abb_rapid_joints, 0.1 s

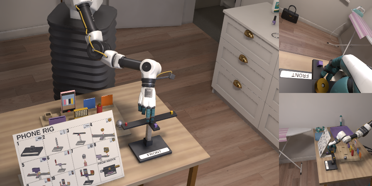R joints 30 35 62 -4 -80 66, 474 -620 186, 0 0 -100, 17 -99 0, 38, tips 14 19 124, 24 72 125, 6 72 125, -10 42 58, -22 41 52. Torso joints 454. Base. Camera 661 -2099 1373, -13 80 -58, 98 20 5
MoveAbsJ [29.5,35.0,62.1,-3.5,-80.0,65.7], vmax, fine, tool0;
g_MoveTo 37.8;
Set_thumb [13.9,19.1,124.4];
Set_index [24.3,72.1,125.4];
Set_middle [5.9,71.7,125.2];
Set_ring [-10.4,42.0,57.8];
Set_little [-22.0,40.7,52.4];
Set_torso [453.7];
Set_base [0.0,0.0,0.0];

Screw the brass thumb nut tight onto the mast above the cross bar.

MoveAbsJ [19.8,42.8,72.4,15.1,-68.8,43.5], vmax, fine, tool0;
g_MoveTo 36.7;
Set_thumb [14.6,20.4,124.4];
Set_index [24.5,73.1,125.5];
Set_middle [5.9,72.8,125.2];
Set_ring [-10.4,41.0,64.8];
Set_little [-21.1,39.7,58.4];
Set_base [0.1,0.0,0.0];
